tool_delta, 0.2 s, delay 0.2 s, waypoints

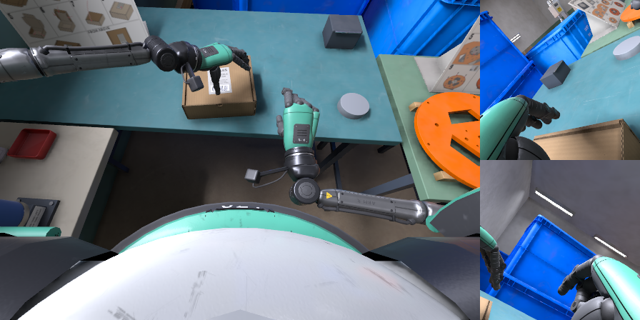R 106 366 303, -6 50 86, 6 -86 51, 33, tips 15 13 125, 15 80 125, 7 44 74, -10 40 66, -22 39 60. L -24 415 447, 30 93 21, -78 36 -51, 96, tips 15 12 123, 21 -105 125, 4 -107 125, -12 -107 121, -28 -105 102. Base. Head 0 63. Camera 535, 0 92 39, 100 0 0

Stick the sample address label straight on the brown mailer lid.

R501499500500500500499t500500500i500500500m500500499r500500500l500500500 L479496522500500499500t500500500i500498500m500500500r500500500l500500500 B500500500 E500499
